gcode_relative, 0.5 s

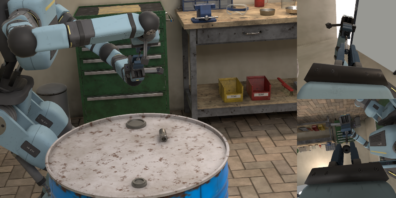R 520 -463 1147, -13 76 -64, -98 -17 0, 21. L 505 -375 1073, 13 -76 64, -11 63 77, 14. Camera 490 -2130 1559, 2 94 -35, 100 -5 -6

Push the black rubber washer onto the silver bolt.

T1 G91 G1 X-0.7 Y3.6 Z-3.6 A0.0 B0.0 C0.0 S0.0
T2 G91 G1 X-0.1 Y-0.1 Z0.0 A0.0 B0.0 C0.0 S0.0
